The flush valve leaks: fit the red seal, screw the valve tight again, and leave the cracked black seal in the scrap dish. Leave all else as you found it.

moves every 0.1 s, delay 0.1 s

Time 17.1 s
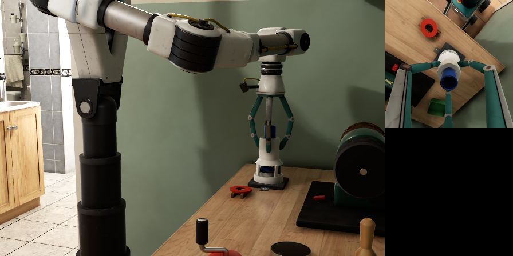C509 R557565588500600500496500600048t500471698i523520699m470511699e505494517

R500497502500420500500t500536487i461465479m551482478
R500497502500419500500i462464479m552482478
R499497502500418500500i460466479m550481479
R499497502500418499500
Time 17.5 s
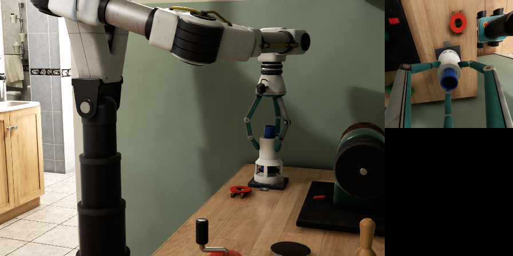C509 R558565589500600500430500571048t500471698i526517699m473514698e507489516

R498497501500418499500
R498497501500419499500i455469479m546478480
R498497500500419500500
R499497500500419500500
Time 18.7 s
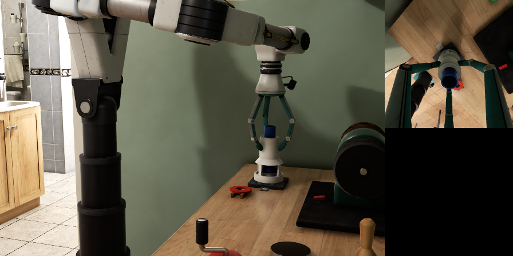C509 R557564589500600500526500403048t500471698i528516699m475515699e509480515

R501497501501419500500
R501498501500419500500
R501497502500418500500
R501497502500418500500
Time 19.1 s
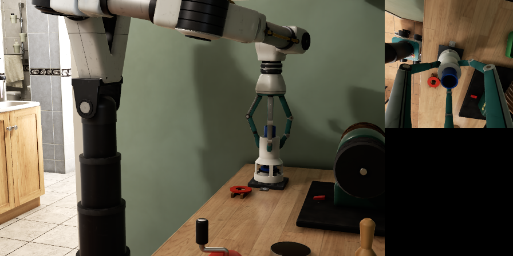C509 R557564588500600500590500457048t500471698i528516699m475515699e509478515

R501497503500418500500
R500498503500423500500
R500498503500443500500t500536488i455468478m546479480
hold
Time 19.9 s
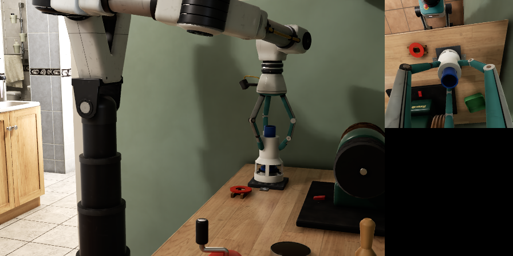C509 R558564588499600500582501558048t500471698i528516699m475516699e510476515

hold
R499499502
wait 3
R499499501500500500500
hold
hold
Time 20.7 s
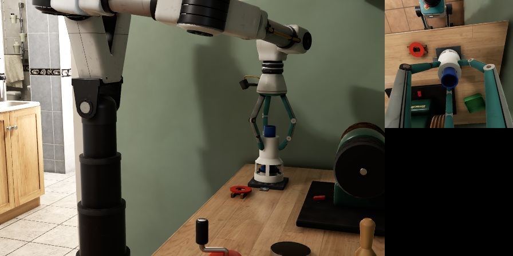C509 R558564588499600500581500558048t500471698i529516699m475516698e510476515

hold
R499499502t500534489i456471479m543479482
R499498503499501500500t500516496i478485493m522490494
R499498504499502500500t500499500i500500501m500500501
Ri501500500m499500500
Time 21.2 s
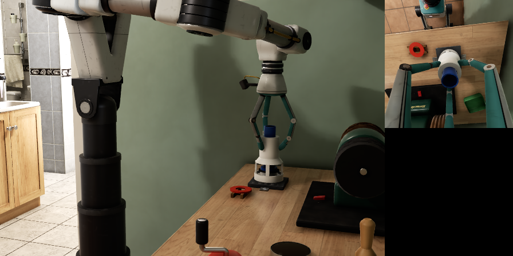C509 R558564588499600500582500557050t500469698i530516699m474516699e510476515

Rt500499500i501500500m499501500
Rt500499500i501501500m500501500
R499499502500504500500t500498500i503502500m499501500
R499499502500522500500t500493501i505503500m493504500
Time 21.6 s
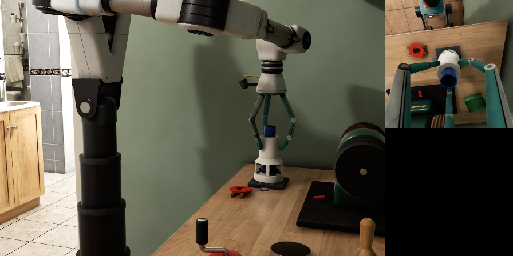C509 R558564589499600500583501556056t500466698i531517700m472518699e510476516

R499499501500543500500t500492501m492504500
R499499501500560500500t500495501i502502500m495502500
R500499501500569500500t500499500
R500499501500572500500m500499500
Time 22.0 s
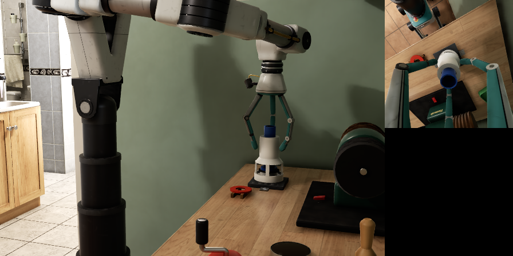C509 R558564589499600500600501497068t500459699i535520699m465521699e510477515

R500499501500574500500
R499499501500575500500
R499499501500575500500
R499499501500575500500
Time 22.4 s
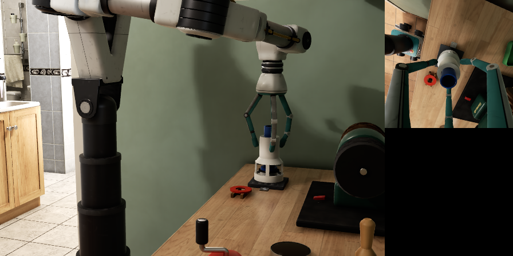C509 R558564589500600501575501433068t500460699i535520699m465520699e509478515

R499499501499574500500
R499499501499574500500
R499499501500575500500
R499499502500575500500
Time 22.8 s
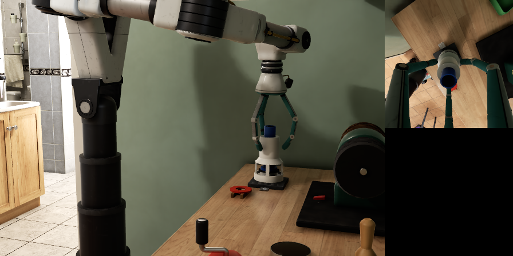C509 R558564589500600501504501400068t500460699i535520699m465520699e509480515

R499500501500575500500
R499500502500575500500
R499500502500575500500
R499499502500575500500
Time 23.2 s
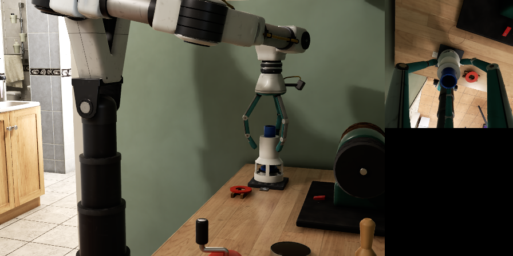C509 R558564589500600501424501435068t500460699i535520699m465520699e508482515

R500499501500574500500
R500499501499574500500
R500499501499574500500
R499499502499575500500
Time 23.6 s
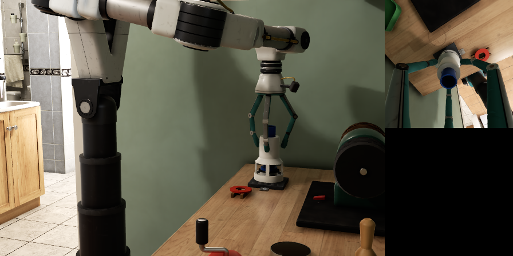C509 R558564589501600500400501499068t500460699i535520699m465520699e508484515

R499499502500571500500
R499499502500553500500
hold
hold
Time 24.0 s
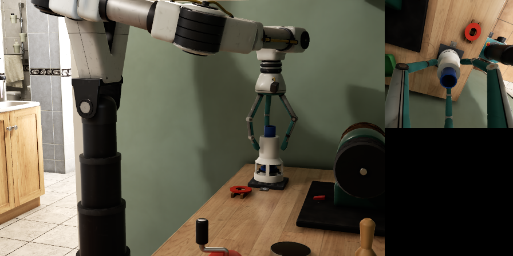C509 R558564589500600500420501559068t500460699i535520699m465520699e507486515

hold
hold
hold
Rt500503500i498499500m502499500
R499499501500499500500t500508500i493496500m507496500
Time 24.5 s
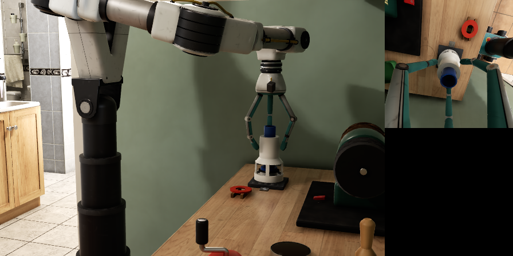C509 R558564589500600500421501561067t500460699i535520699m465520699e507486516

Rt500512500i490494500m510494500
R499499501500496500500t500502500i497499500m503499500
R500499501500478500500t500507498i491495497m509495497
R499499501500456500500t500515496i481489494m518489494
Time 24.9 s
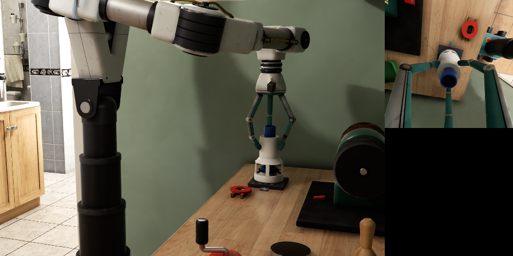C509 R558564589500600500417500556052t500467699i527517699m472516699e507486515

R500499501500438500500t500521494i476485492m525486492
R499498501500429500500
R499498502500426500500t500519495i477484492
R499498502500424500500
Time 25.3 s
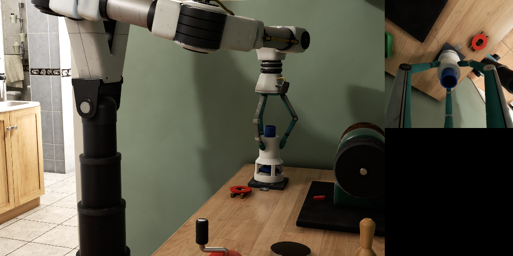C509 R558564589500600500400500500049t500469698i526516699m473516699e508484515

R499498501500424500500
R499498501500423500500
R499498501500423499500
R499498501500423499500
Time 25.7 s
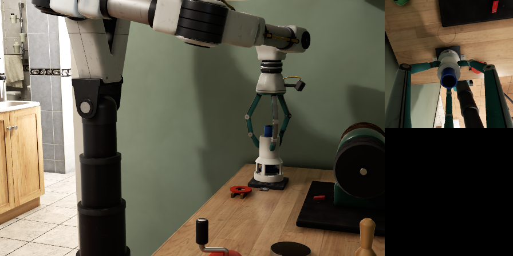C509 R558564589500600500439500420049t500469698i527516699m473516699e509481515

R499498501500424500500
R500498501500424500500
R500498501500424500500
R500498501500424500500
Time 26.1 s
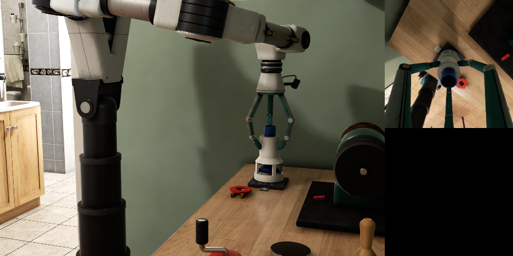C509 R558564589500600500517500401049t500469698i527516699m473516699e509479515

R499498501500423500500
R500498501500423500500
R500498501500423500500
R500498501500424500500
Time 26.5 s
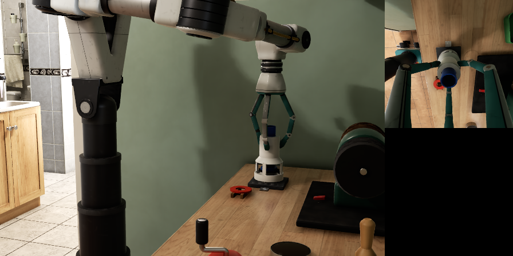C509 R558563589500600500578500437049t500469698i527516699m473516699e509477515

R499498502500424500500
R499498502500427500500
R499496502500446500500
R500494501
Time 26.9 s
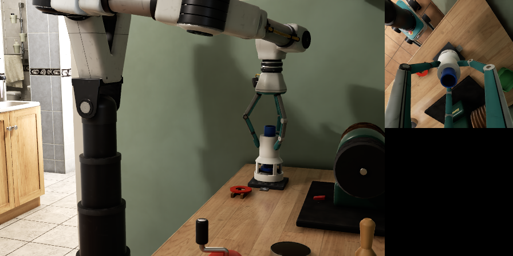C509 R558563589500600500598500518049t500469698i527516699m474516699e510475515

R499494501
R499496501
hold
R499499501500499500500i477484492m522485492
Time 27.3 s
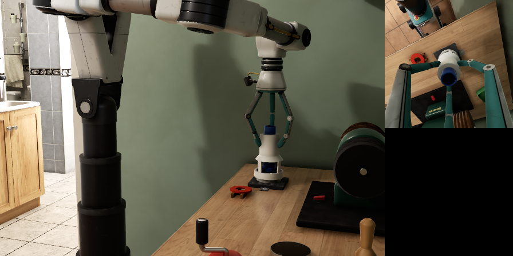C509 R558562589500600500596500529049t500469698i527516699m474516699e510475515

hold
hold
hold
R499493502
R499486502
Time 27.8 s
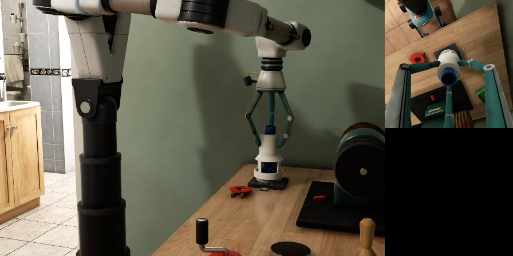C509 R558562589500600500595500530049t500469698i527515699m474516698e510475515

R500475501
R500465501
R500448501
R499433501
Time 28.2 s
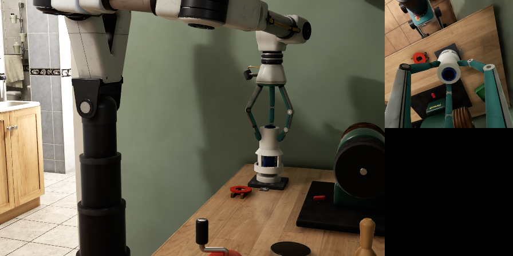C509 R558553588500600500595500530049t500469698i527515699m474516698e510470514

R499421502
R497417500
R492428489500501500500
R484447474
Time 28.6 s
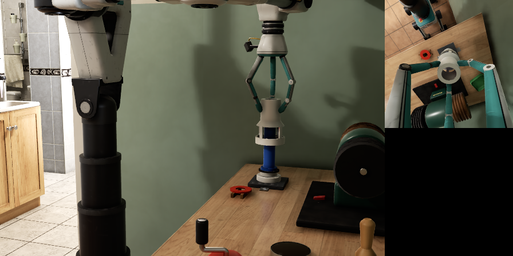C509 R558531588500600500595500530049t500469698i527515699m474516698e510457512

R475479456500502500500
R468507443500502501500m521484493
R464527436500502501500
R462536433500502501500
